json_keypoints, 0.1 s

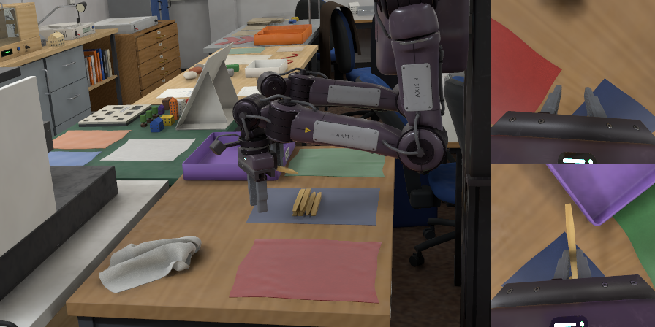R 404 -143 68, 0 0 -100, -58 -81 0, 11. L 396 164 73, 0 0 -100, 50 -86 0, 40. Base. Camera 94 1630 618, 21 -93 -29, -98 -20 -7
{"right": {"points": [404.7, -143.2, 187.7, 413.5, -130.6, 67.7, 395.4, -155.9, 67.7]}, "left": {"points": [395.6, 163.6, 192.8, 410.7, 137.7, 72.8, 380.6, 189.7, 72.8]}, "base": [0.0, 0.0, 0.000]}

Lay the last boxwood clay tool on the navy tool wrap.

{"right": {"points": [391.0, -129.8, 188.9, 400.5, -119.5, 68.9, 380.6, -140.0, 69.0]}, "left": {"points": [405.9, 171.7, 191.8, 417.8, 143.8, 71.8, 395.2, 199.5, 71.7]}, "base": [-0.2, 0.1, 0.000]}
